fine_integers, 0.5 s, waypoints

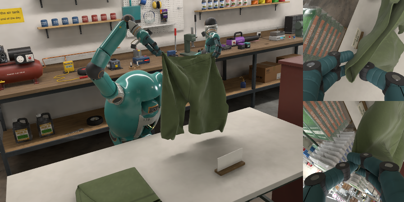R 461 -184 549, 73 18 -66, -63 57 -53, 0, tips 0 -1 142, 12 -1 143, -12 8 147. L 557 132 483, 48 -56 -68, -84 -8 -53, 0, tips 0 4 141, 12 -8 144, -12 -7 144. Base. Camera 1454 -1133 781, -71 62 -33, 68 73 -8
46135,-18363,54949,-11432,20036,-2790,0,0,-95,14178,1151,-143,14281,-1152,786,14655,55731,13167,48286,19175,-21214,12529,0,0,439,14071,1151,-788,14414,-1152,-745,14402,0,0,0

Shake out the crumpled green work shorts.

45369,-18454,53406,-13998,18917,-3290,0,0,2009,12741,1152,-1515,13464,-1151,-1625,13338,55780,14239,53062,17433,-23215,12435,0,0,-1461,12871,1152,977,13511,-1151,1002,13511,-1,1,0
